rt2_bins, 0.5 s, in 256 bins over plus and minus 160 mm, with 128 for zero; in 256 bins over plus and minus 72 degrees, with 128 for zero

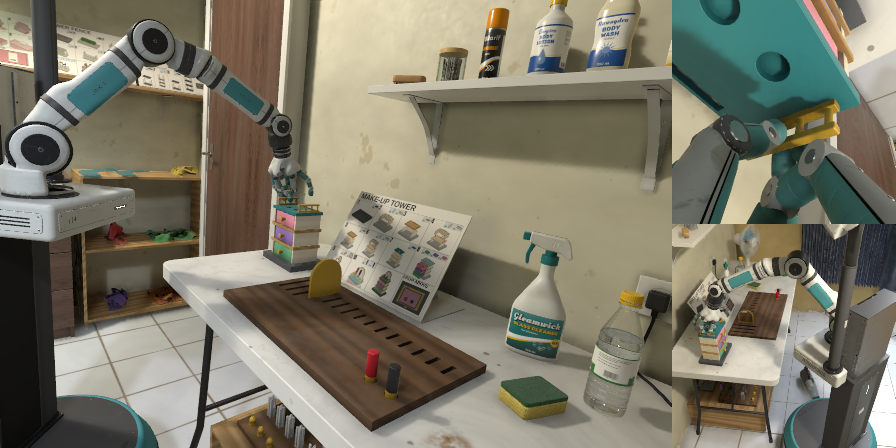R 563 466 956, 15 30 -94, -65 75 13, 8, tips 0 -11 147, -20 7 93, 7 10 148, -8 10 148, -76 -25 147. Base. Camera 758 -870 1153, -2 98 -20, 99 4 10

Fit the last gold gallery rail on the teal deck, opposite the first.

0 128 128 128 128 128 128 230 128 121 129 128 128 128 131 133 130 125 132 129 121 126 126 128 128 128
